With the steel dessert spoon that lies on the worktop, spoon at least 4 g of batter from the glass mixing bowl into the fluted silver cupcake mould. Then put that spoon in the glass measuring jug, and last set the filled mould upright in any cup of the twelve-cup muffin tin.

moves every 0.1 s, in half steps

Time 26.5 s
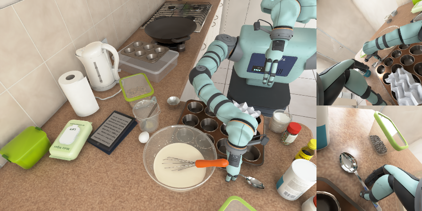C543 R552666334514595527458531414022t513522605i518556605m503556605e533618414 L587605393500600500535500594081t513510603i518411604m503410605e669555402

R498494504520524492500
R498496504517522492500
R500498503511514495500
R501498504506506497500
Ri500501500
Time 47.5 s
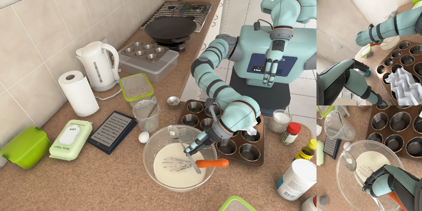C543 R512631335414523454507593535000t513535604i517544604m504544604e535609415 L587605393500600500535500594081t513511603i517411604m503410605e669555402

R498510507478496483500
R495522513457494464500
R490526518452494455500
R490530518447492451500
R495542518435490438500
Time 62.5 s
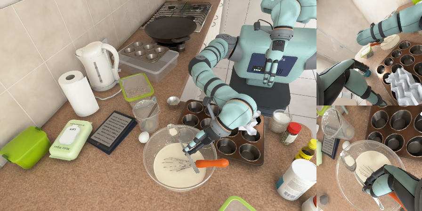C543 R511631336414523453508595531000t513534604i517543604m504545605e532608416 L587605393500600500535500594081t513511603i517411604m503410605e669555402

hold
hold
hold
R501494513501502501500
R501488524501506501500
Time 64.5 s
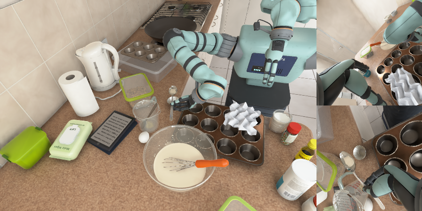C543 R503643399403521509523595522000t512534604i517543604m503545604e509593449 L587605393500600500535500594081t513511603i517411604m503410605e669555402

R499544534501510499500
R499528523500506500500
R501516513500504500500
R501506507
hold
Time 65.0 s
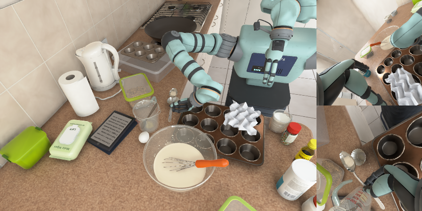C543 R502650404403521514524595521000t512534604i517543604m503545604e507596451 L587605393500600500535500594081t513511603i517411604m503410605e669555402

hold
hold
hold
hold
R504496499
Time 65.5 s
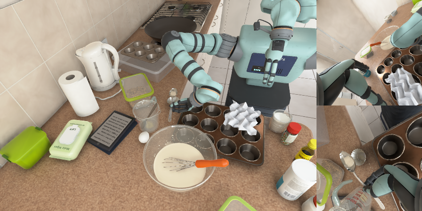C543 R502650404403522514524595521000t512534604i517543604m503545604e507596451 L587605393500600500535500594081t513511603i517411604m503410605e669555402

hold
hold
hold
R503490500487500501500
R503484500473502501500
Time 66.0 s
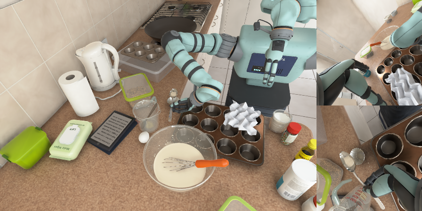C543 R503649403403522512524596514000t512534604i517543604m503545604e506596452 L587605393500600500535500594081t513511603i517411604m503410605e669555402

R501478501459502503500
R501474501449502504500
R503470506445500503500
R504468510445498503500
R507468516445496503500
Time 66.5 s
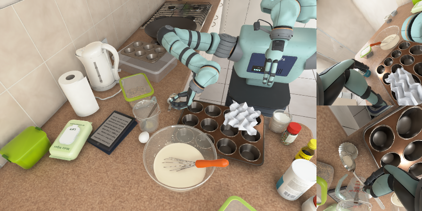C543 R503642404403523501522592467000t512534604i517543604m503545604e502596467 L587605393500600500535500594081t513511603i517411604m503410605e669555402

R507468521446496504500
R505472520455498505500
R505478514467498503500
R505488509484498501500
hold
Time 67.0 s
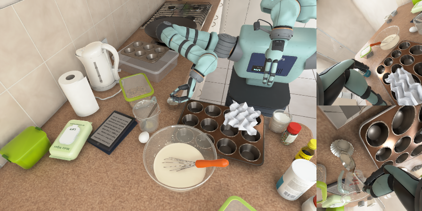C543 R503637408402520492521578441000t512534604i517543604m503545604e500597481 L587605394500600500535500594081t513511603i517411604m503410605e669555401

hold
R503496500
hold
hold
hold
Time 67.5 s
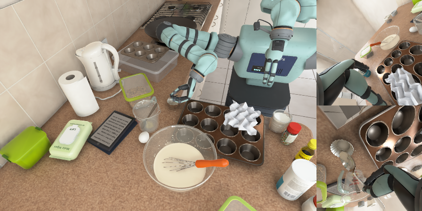C543 R503637408402520492521578441000t512534604i517543604m503545604e500597481 L587605393500600500535500594081t513511603i517411604m503410605e669555401

hold
hold
R501498501501500501500
R501500499511502500500
R503504497524502499500
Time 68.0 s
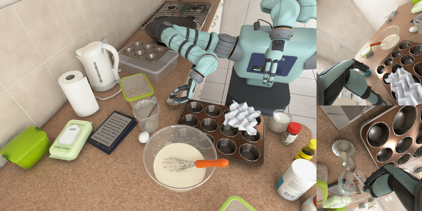C543 R503638407402521494520582446000t512534604i517543604m503545604e500597480 L587605394500600500535500594081t513511603i517411604m503410605e669555401

R502512493541502497500
R500518489557502496500
R502520487564502497500
R502518484564502497500
R503502477558500497500
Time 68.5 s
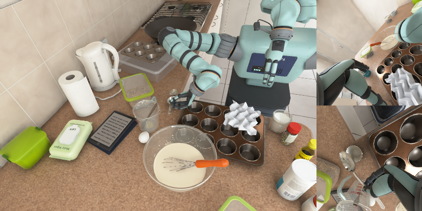C543 R503643404403523508523597496000t512534604i517543604m503545604e503596462 L587605393500600500535500594081t513511603i517411604m503410605e669555401

R505478468551496498500
R508448454534488498500
R511428439517482500500
R514430428510478502500
R513444418507476502500
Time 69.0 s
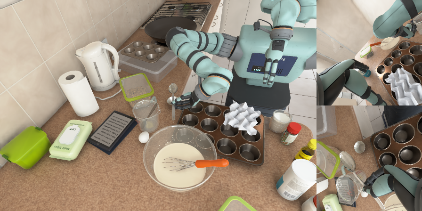C543 R505629387403522500522595523000t512534604i517543604m503545604e512590446 L587605394500600500535500594081t513511603i517411604m503410605e669555402

R513466407503472500500
R515486403500470500500
R515494400499470501500
R515496400499470501500
R515500403499470501500
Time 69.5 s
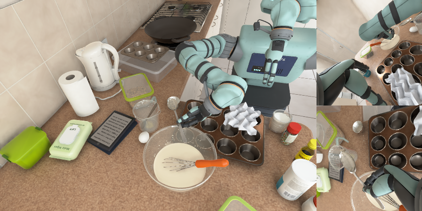C543 R508627359406523475516594529000t512534604i517543604m503545604e520598429 L587605393500600500535500594081t513511603i517411604m503410605e669555402

R515504406499470501500
R513510413499472501500
R512516422497474503500
R508514442497480503500
R507510463497486500500
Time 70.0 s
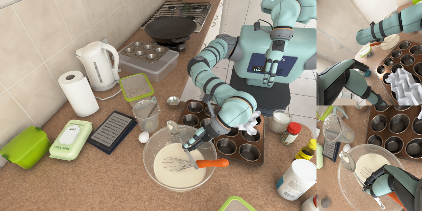C543 R511630337413523456509594532000t512534604i517543604m503545604e531608417 L587605393500600500535500594081t513511603i517411604m503410605e669555402

R505504485497492500500
R501498499
hold
hold
hold
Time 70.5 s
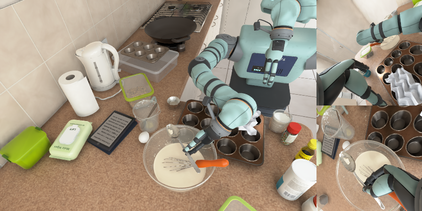C543 R511631336415523453508595531000t512534604i517543604m503545604e532609416 L587605393500600500535500594081t513511603i517411604m503410605e669555402

hold
hold
hold
hold
hold
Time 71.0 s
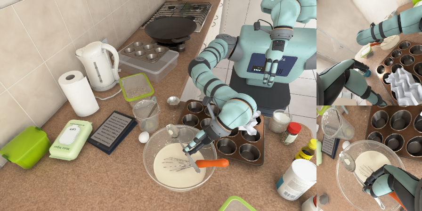C543 R511631336415523453508595531000t512534604i517543604m503545604e532609416 L587605393500600500535500594081t513511603i517411604m503410605e669555402

hold
hold
hold
hold
hold
